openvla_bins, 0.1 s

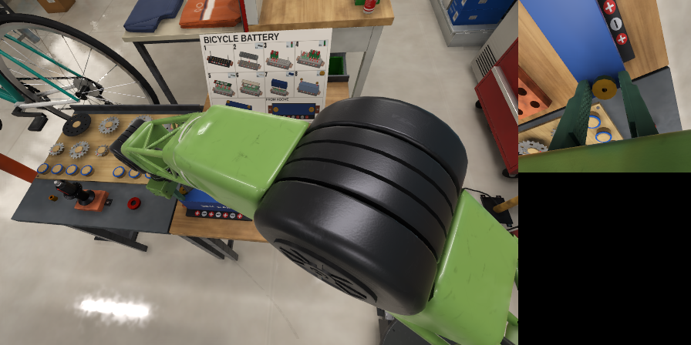R -221 58 726, 12 46 88, -30 86 -41, 34. Camera 727, -12 -47 -88

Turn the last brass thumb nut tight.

128 128 128 124 114 101 84
